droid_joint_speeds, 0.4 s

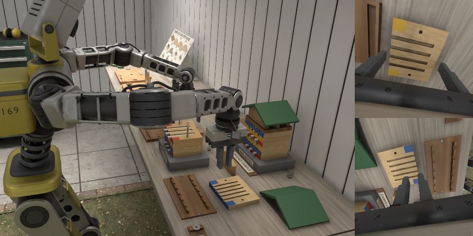R joints 107 48 -117 83 -77 78 -61, 510 -306 133, 1 0 -100, -100 -2 -1, 18. L joints 90 23 -108 58 -81 75 -55, 572 182 50, 0 0 -100, 100 2 0, 110. Torso joints 437. Base. Camera 85 -1072 666, 31 86 -41, 94 -33 1

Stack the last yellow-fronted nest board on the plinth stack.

[0.00, 0.00, 0.00, 0.01, 0.00, 0.00, 0.01, 0.83, -0.04, 0.00, 0.05, -0.08, 0.06, 0.00, -0.10, 0.00, 0.000, 0.000, 0.000, 0.000]
